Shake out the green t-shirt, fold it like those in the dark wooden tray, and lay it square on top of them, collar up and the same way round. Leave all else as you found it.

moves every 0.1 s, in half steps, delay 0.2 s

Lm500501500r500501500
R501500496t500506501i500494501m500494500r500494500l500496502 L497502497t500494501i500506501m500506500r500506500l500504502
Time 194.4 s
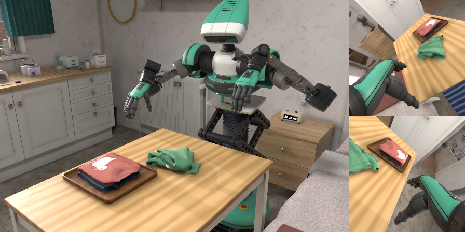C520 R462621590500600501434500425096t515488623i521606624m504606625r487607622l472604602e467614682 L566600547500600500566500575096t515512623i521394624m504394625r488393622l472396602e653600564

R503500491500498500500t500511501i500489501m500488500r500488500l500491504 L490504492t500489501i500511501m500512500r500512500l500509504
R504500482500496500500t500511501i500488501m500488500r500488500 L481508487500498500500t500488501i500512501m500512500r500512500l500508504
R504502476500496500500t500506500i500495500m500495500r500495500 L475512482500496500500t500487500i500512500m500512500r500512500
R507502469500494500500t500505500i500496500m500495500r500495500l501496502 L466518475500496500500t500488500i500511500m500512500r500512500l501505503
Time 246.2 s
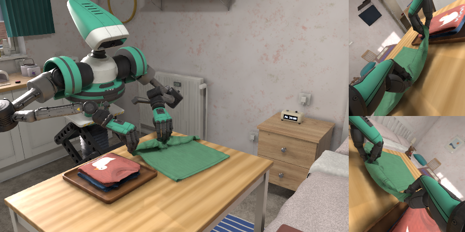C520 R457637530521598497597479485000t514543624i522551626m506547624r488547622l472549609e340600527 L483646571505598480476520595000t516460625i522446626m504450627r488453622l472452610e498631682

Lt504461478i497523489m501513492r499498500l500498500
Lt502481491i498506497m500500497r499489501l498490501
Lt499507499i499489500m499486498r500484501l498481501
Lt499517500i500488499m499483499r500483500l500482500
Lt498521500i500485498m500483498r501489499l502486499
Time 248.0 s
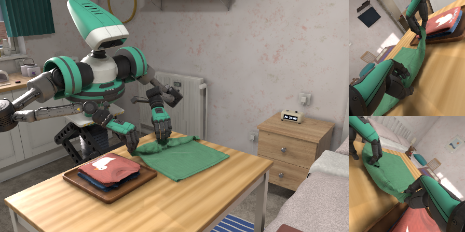C520 R457637530521598497597479485000t514543624i522551626m506547624r488547622l472549609e340600527 L481646574505598480478521595031t515476624i521430626m504430625r487430621l472428609e498630685

L484486532502510501500
L488480532500510500500
L497478526500510500500
L504478523502508501500
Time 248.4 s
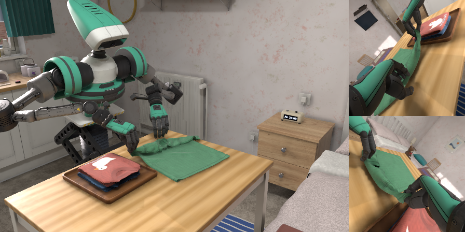C520 R457637530521598497597479485000t514543624i522551626m506547624r488547622l472549609e340600527 L478644580504598480484521597031t515476624i521430626m504430625r487430621l472428609e499628690

L511476517504508501500
L512476515504508501500
L514476516504508499500
L515476518504508499500
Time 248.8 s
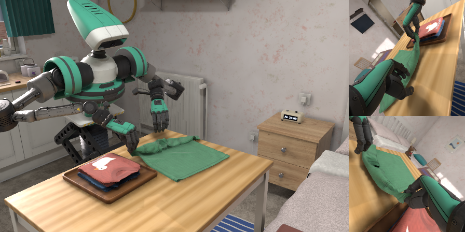C520 R457637530521598497597479485000t514543624i522551626m506547624r488547622l472549609e340600527 L480639585502598481490520598031t515476624i521430626m504430625r487430621l472428609e501623695

L518474519504508501500
L519472518504508501500
L519474518504508499500
L518476515504506499500e510470514
